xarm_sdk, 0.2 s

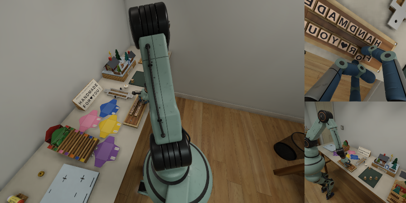R 220 -364 57, 34 0 -94, 1 -100 1, 33, tips 0 29 102, 19 11 147, -20 11 147. Base. Head -73 51. Camera -6 137 728, 18 -61 -77, -96 -29 0
arm.set_servo_cartesian([219.5, -364.3, 57.3, 179.6, -19.6, 0.6])
arm.set_gripper_position(199)
arm.move_thumb(0.0, 28.7, 101.9)
arm.move_index(19.3, 11.4, 146.7)
arm.move_middle(-19.7, 11.2, 146.8)
base.move(0.0, 0.0, 0.0)
head.move(-73.3, 50.5)

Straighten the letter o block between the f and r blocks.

arm.set_servo_cartesian([219.9, -364.1, 55.6, 179.5, -19.6, 0.5])
arm.set_gripper_position(200)
arm.move_index(19.4, 11.4, 146.6)
arm.move_middle(-19.3, 10.6, 146.6)
base.move(0.1, -0.2, 0.0)
head.move(-73.2, 50.6)
